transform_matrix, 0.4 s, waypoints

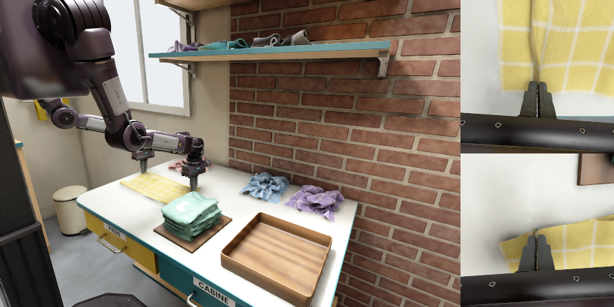R 483 -169 30, -8 0 -100, -100 0 8, 2. L 485 191 30, -8 0 -100, -100 1 8, 2. Base. Camera -233 -840 530, 79 52 -32, 55 -83 1
right matrix: -0.004 -0.997 -0.081 0.483 -1.000 0.004 -0.003 -0.169 0.003 0.081 -0.997 0.030; gripper: 0.002
left matrix: -0.008 -0.997 -0.082 0.485 -1.000 0.008 0.003 0.191 -0.002 0.082 -0.997 0.030; gripper: 0.002
base: 0.000 0.000 0.000

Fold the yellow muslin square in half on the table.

right matrix: -0.012 -1.000 -0.009 0.485 -1.000 0.012 0.001 -0.170 0.000 0.009 -1.000 0.016; gripper: 0.000
left matrix: -0.008 -1.000 -0.014 0.486 -1.000 0.008 0.004 0.191 -0.004 0.014 -1.000 0.016; gripper: 0.000
